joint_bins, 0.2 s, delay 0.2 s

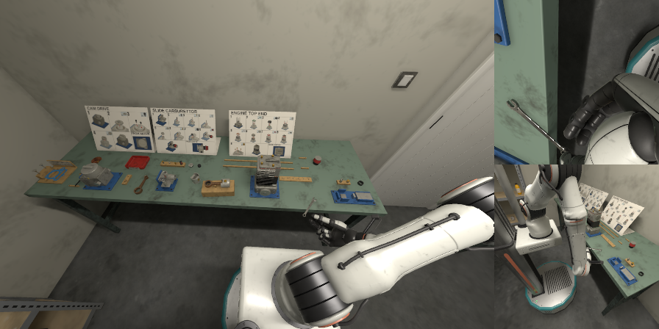R joints 68 51 120 34 68 -18, 373 -168 813, 50 86 -1, 9 -6 -99, 18, tips 22 47 175, 33 87 177, 9 87 177, -14 57 92, -30 56 82. Torso joints 569. Base. Head 3 49. Camera 18 158 1632, 65 4 -76, 5 -100 0

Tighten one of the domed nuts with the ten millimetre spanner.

127 128 128 128 128 130 46 128 128 128 128 128 128 128 128 128 128 128 128 128 128 128 128 128 128 128 128 128
